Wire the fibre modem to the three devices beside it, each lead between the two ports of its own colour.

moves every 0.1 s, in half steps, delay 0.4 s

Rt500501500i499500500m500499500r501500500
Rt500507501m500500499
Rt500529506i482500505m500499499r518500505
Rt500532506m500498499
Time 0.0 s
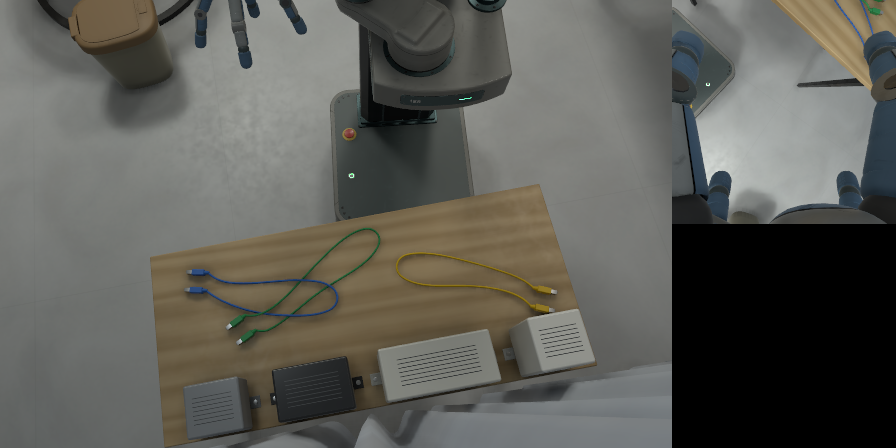C572 R447715414508590457400506492161t500407658i593500658m500593658r407500658e496659467

Rt500529503i482500505m500496501r518500505
Rt500520499i482500503m500494501r518500503
Rt500514497i482500502m500494501r518500502
Rt500512496i482500501m500495500r518500501
Rt500511495i482500500m500494500r518500500
Ri482500499m500494500r517500499
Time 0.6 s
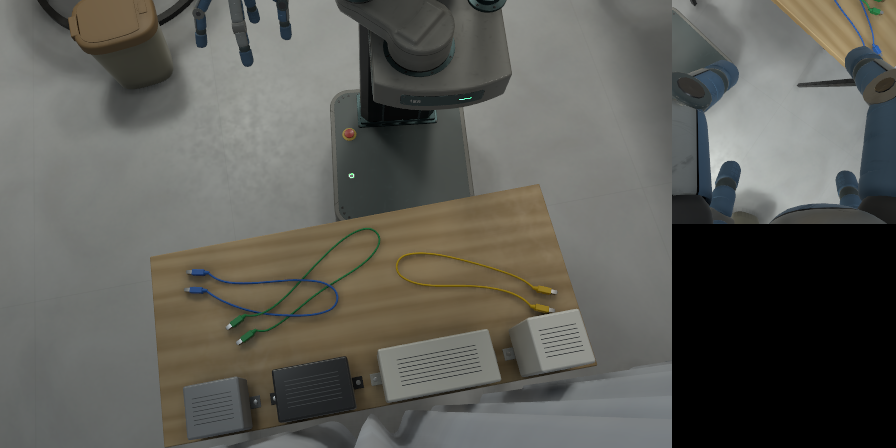C572 R447715414508590457400506492132t500440664i576500662m500591657r424500662e496659467

Ri482500498m500493500r513500498
Ri482500497m500493500r510500498
Ri483500496m500493500r508500498
Ri483500496m500493500r507500498
R504502493499496502500i483500495m500493500r506500498
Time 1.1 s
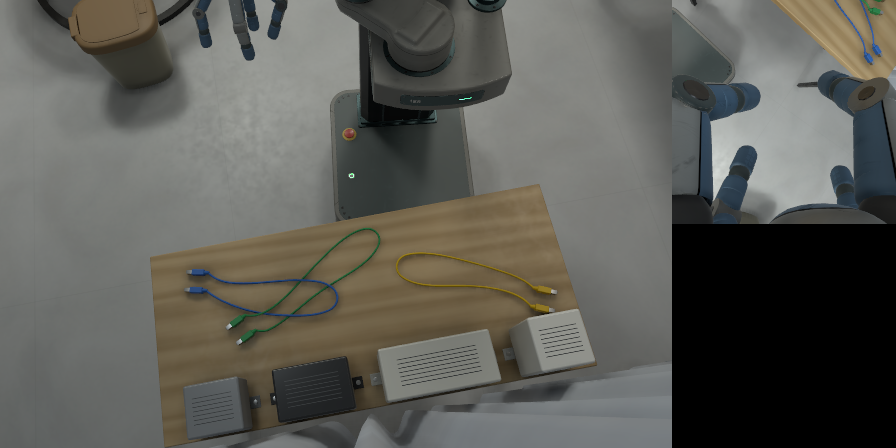C572 R447715414508590457400506492102t500461658i549500664m500581658r450500664e496659467

R518508471497480508500i484500494r505500498
R534514443493462515500i484500493r505500497
R551522414489446521500i485500492r504500497
R563528398485436526500i485500492r503500498
R569530392485430531500i486500491r502500499
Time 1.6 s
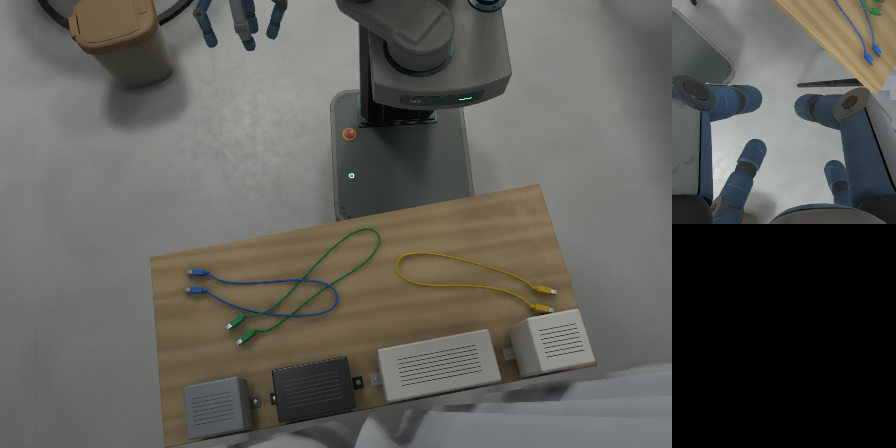C572 R447715414509590457401505491090t500462657i524500659m500571658r463500661e496659467

R571528394483428534500i486500490
R573528395481428533500i487500489
R576530394481430533500i488500489
R581532397478430534500i488500488e477504488
R585534405477430535500i489500488e472502484
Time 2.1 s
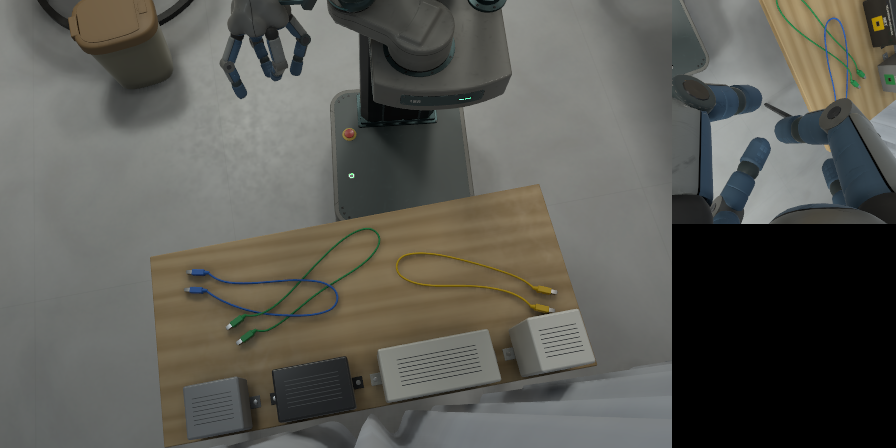C572 R461721392513588454417484447088t500462657i501500648m500568658r469500658e501660464

R592538417477432535500i492500489
R599542424477432535500i495500492
R607546434476432537500i497500493e462498471
R610546445475434539500i498500494e457492460
R613548454473434538500i499500494e465492447
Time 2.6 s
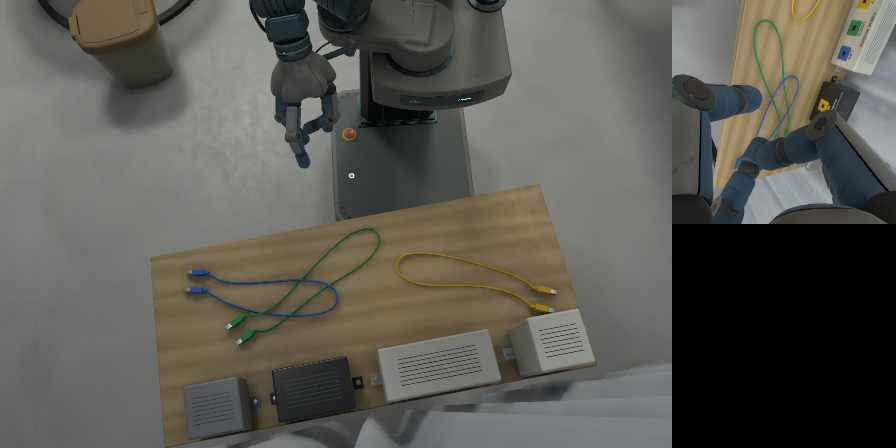C572 R480730366518584449472455415088t500462657i482500631m500568658r469500658e497661460

R615552455472434539500i499500495e483490430
R615554455472434539500i499500495e502494416
R616556461471436541500i499500495
R615556458470436540500i500500495
R615558455470436543500i500500495
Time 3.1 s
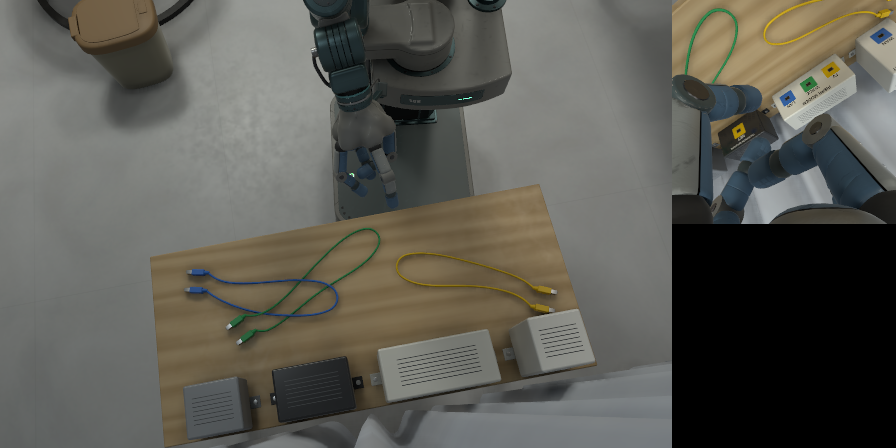C572 R507741349523580445539440430088t500462657i476500620m500568658r469500658e488660450

R614558457469436544500i500500495
R614560460467436543500i500500494
R613562458466436545500i500500494
R611562457465438547500i500500494
R612562456463438545500i500500495
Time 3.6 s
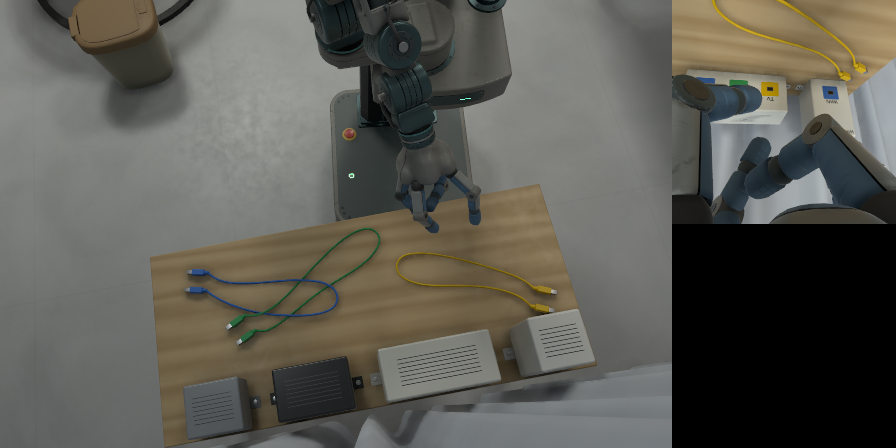C572 R536756338528575441587454482088t500462657i476500612m500568658r469500658e493660425

R610564455463440545500i501500495
R607568452462440547500i501500495
R603566455463444545500i501500496
R587560461469456537500e588564452
R564550470479470525500
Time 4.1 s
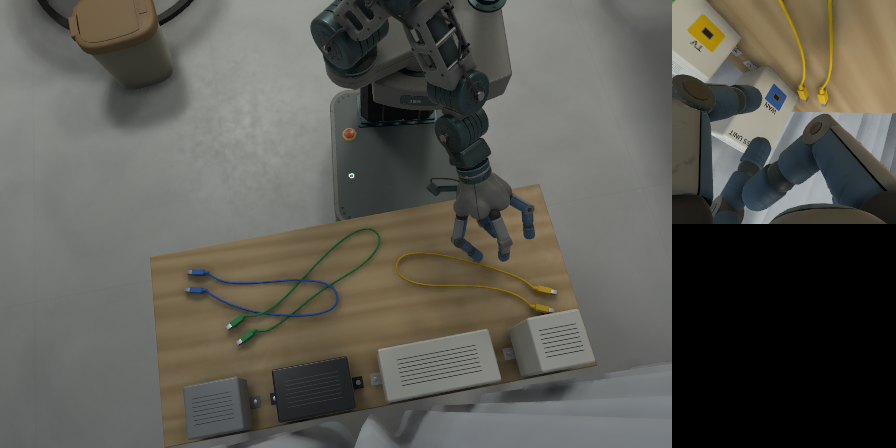C572 R565771326533570437590496543088t500462657i476500604m500568658r469500658e516667399

R539540480490486512500
R522530488
R510516495498500499500
R503504499
R499502502500500500500
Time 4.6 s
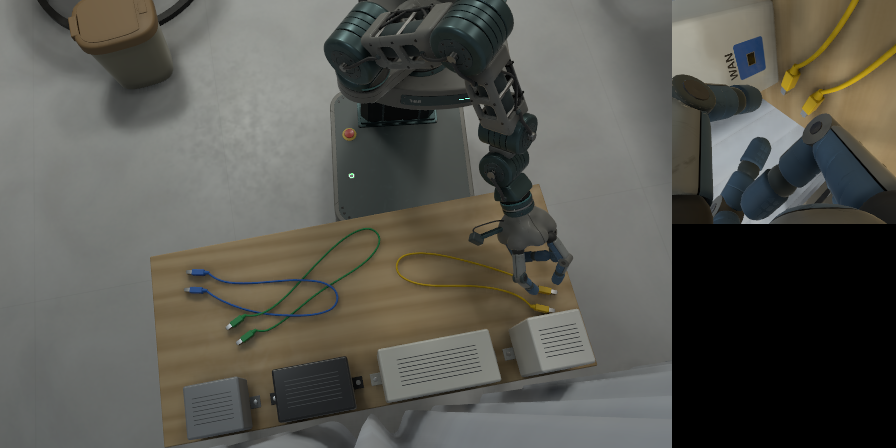C572 R588787316537565434558540571088t500462657i477500598m500568658r469500658e540682384

hold
Rm500498500r502500500
Rm500483500r507500501
Rm500492503r516500494
Rm500487501r516500494
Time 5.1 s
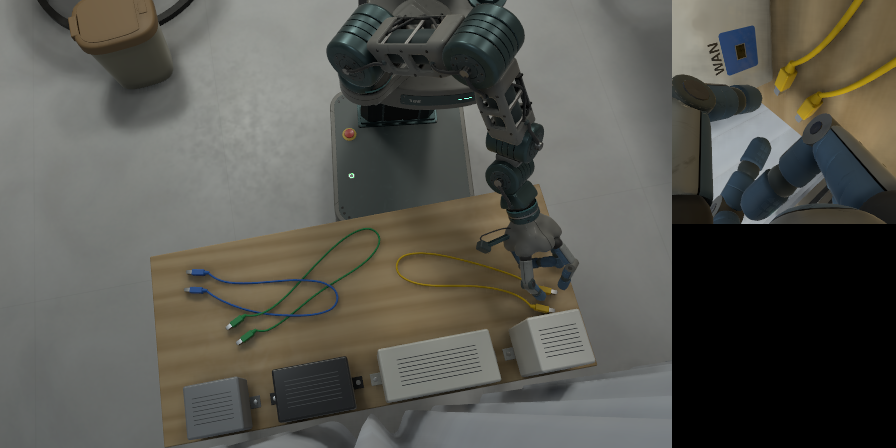C572 R591791314538564433556542572088t500462657i477500598m500568658r469500658e544686382

Rm500487501r515500493
Rm500485500r515500492
Rm500486499r514500491
Rm500487499r514500491
Rm500487499r513500490
Rm500488498r512500489
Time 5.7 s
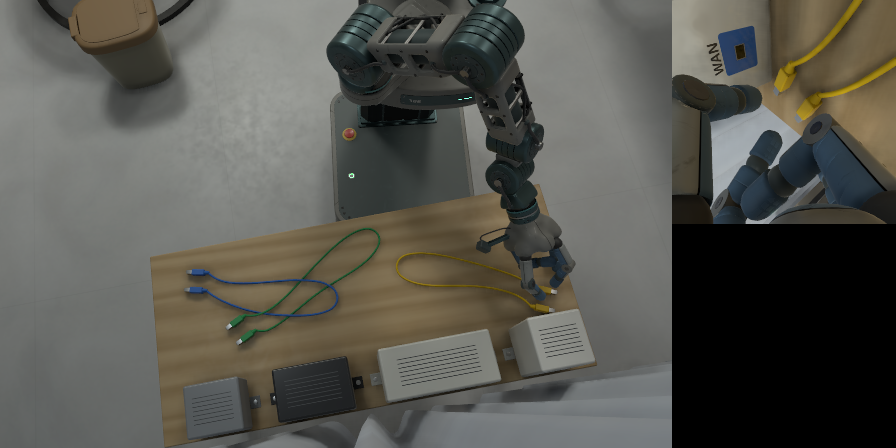C572 R591791314538564433556542572072t500462657i477500598m500553660r486500653e544686382

Rm500488498r512500489
Rm500488498r511500488
Rm500489498r510500488
Rm500489497r510500487
R502504501m500495499r504500495
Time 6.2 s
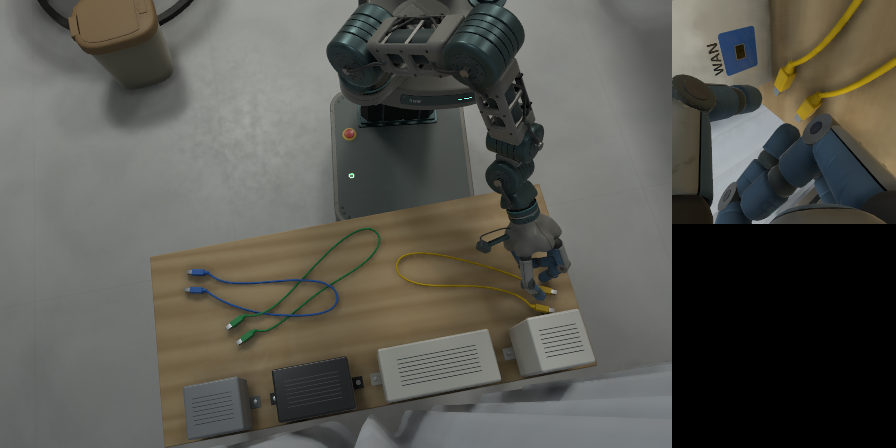C572 R591791314538564433556542572052t500462657i477500598m500533659r507500639e544686382

R505518510500498500500m500495498r504500494
R510534518500496500500m500495498
R507544514500496500500m500495498
R504542505m500495498r504500494
R501532498500498500500m500496498
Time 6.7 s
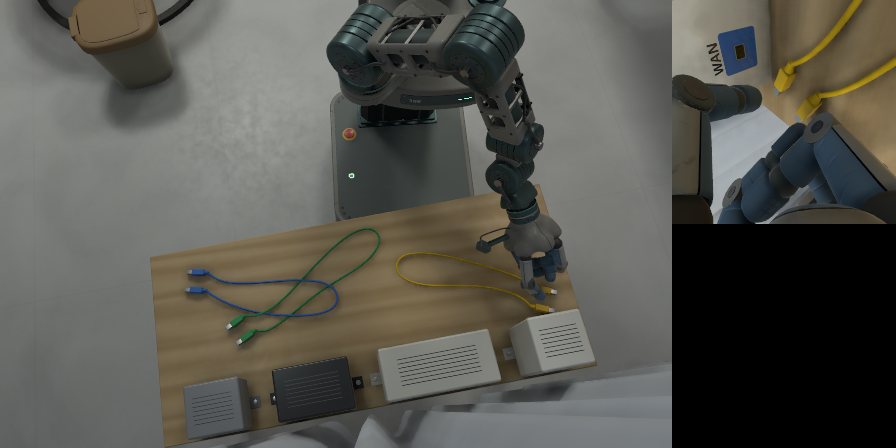C572 R591791314537564433556542572037t500462657i478500597m500517655r516500628e544686382

R499520497m500496499
R495514497m500499500
R495510497r504500494
hold
Ri499500502
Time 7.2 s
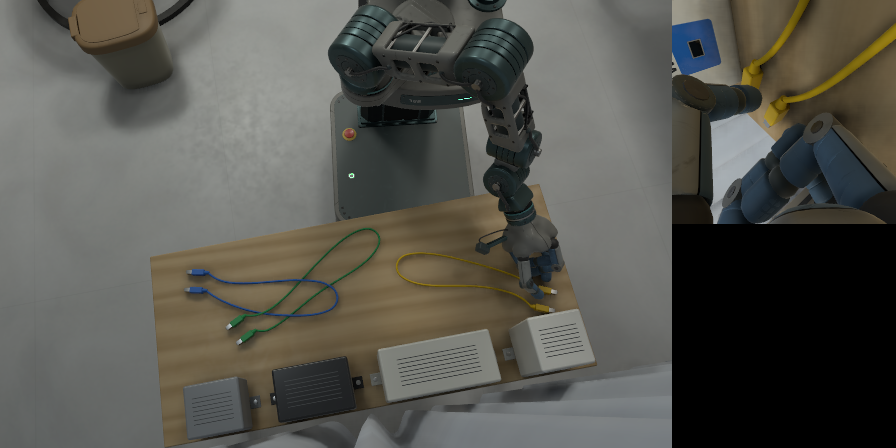C572 R593800317539564434554542573028t500462657i478500596m500509651r516500626e549693380

hold
R495506497510502499500i499500502
R495504497524502496500m500502502
R495502497524500496500
hold
hold
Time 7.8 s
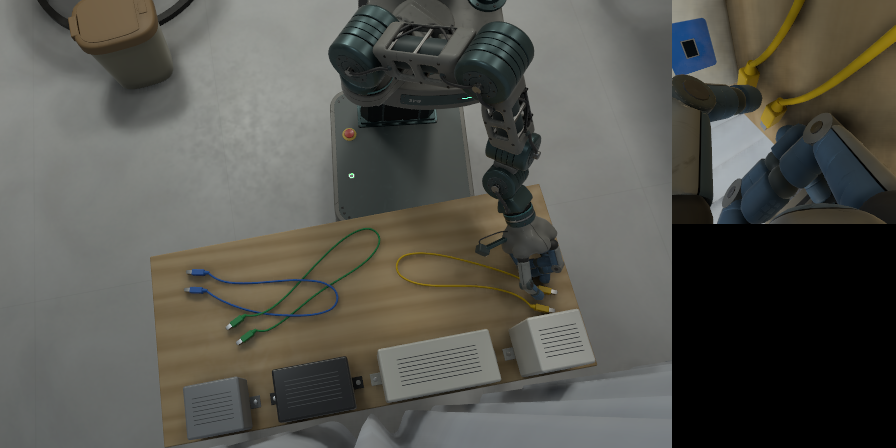C572 R593801317540564435554541573023t500462657i478500596m500504649r516500625e550694380

R497502501503500499500t500502501
Rt500504502i499500502
hold
Rt500504502
Rt500504502
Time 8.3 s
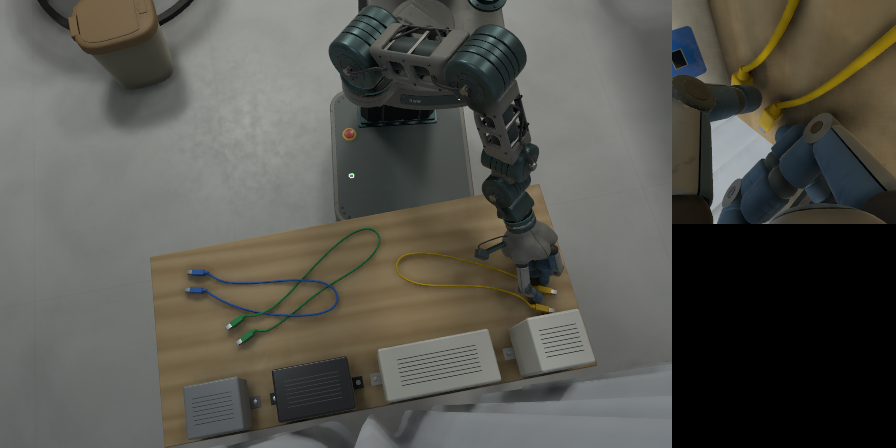C572 R593801316541571442555531578022t500462657i478500596m500503649r516500625e545690376

Rt500504502
Rt500504501
Rt500504501
Rt500504501m500502502
Rt500505500
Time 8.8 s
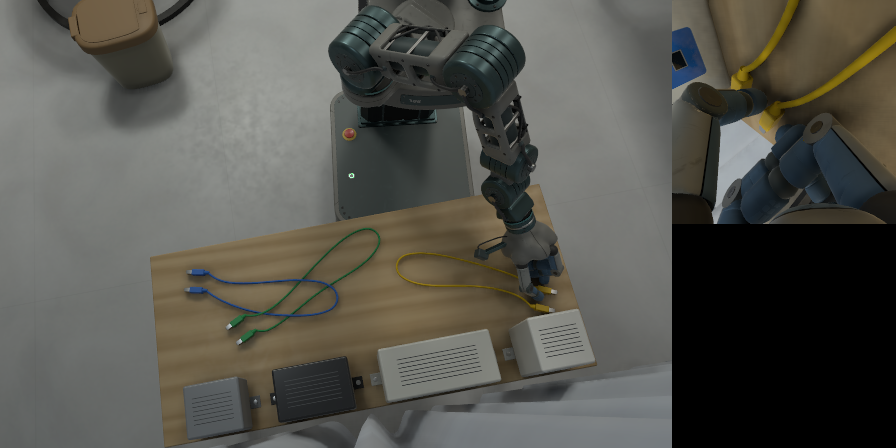C572 R593801316542571443555530578017t500468660i478500596m500503649r516500625e545690376

Rt500507499
Rt500508499
R499504502t500508499
Rt500509497
Rt500496499m500499500
